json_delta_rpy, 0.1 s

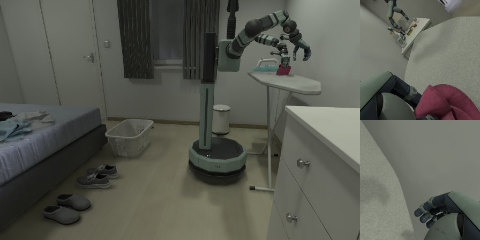R 446 -334 1029, 0 0 -100, 99 14 0, 44, tips 13 11 105, 18 68 105, 3 68 105, -11 68 102. L 511 130 957, 1 -18 -98, -9 98 -18, 5, tips 14 -21 104, 17 -38 104, 5 -38 105, -10 -38 102. Base. Camera -79 -1705 1066, -15 94 -32, 99 15 0

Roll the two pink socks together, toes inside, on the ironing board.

{"left": {"position": {"x": 0.3, "y": 7.8, "z": -0.2}, "rotation": {"roll": -3.3, "pitch": 0.3, "yaw": -2.4}, "grip": 0.00}}
